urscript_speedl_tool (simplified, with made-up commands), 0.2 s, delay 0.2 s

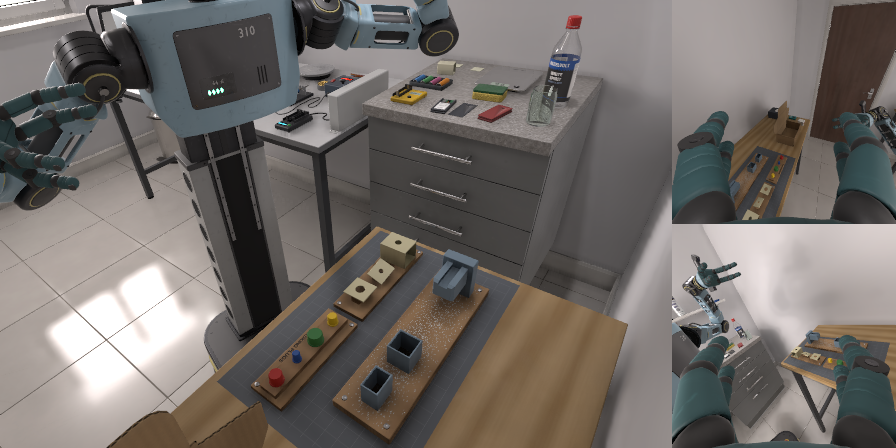R -359 207 509, 99 7 14, 11 36 -93, 112, tips 19 -66 131, 19 66 131, -19 66 131, -19 -66 131. L 10 20 724, -31 9 -95, -95 -4 30, 112, tips 19 66 131, 19 -66 131, -19 -66 131, -19 66 131. Base. Camera 534, -4 59 81, 100 7 0

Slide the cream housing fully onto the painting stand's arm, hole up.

right: speedl(in_tool([0.000, -0.011, 0.003, 0.00, 0.00, 0.00]), a=5)
right: rq_move(0)
right: set_thumb([0.000, 0.000, 0.000])
right: set_index([0.000, 0.000, 0.000])
right: set_middle([0.000, 0.000, 0.000])
right: set_ring([0.000, 0.000, 0.000])
left: speedl(in_tool([0.000, 0.002, -0.013, 0.00, 0.00, 0.00]), a=5)
left: rq_move(0)
left: set_thumb([0.000, 0.000, 0.000])
left: set_index([0.000, 0.000, 0.000])
left: set_middle([0.000, 0.000, 0.000])
left: set_ring([0.000, 0.000, 0.000])
set_base([0.021, -0.023, 0.10])
